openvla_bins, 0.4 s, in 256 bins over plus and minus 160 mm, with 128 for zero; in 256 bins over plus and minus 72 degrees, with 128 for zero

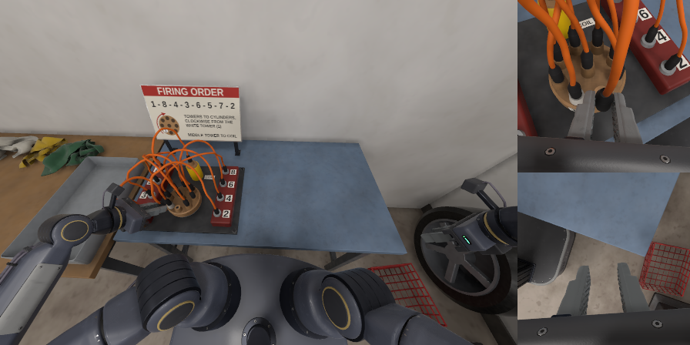R 458 164 452, -8 44 90, 93 -30 23, 28. L -334 117 583, 39 -4 92, 84 43 -33, 17. Base. Head 3 53. Camera 701, 0 -61 -80

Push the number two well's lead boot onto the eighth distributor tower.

128 128 128 128 128 128 66 138 126 152 128 128 128 0 128 128 128 128 128
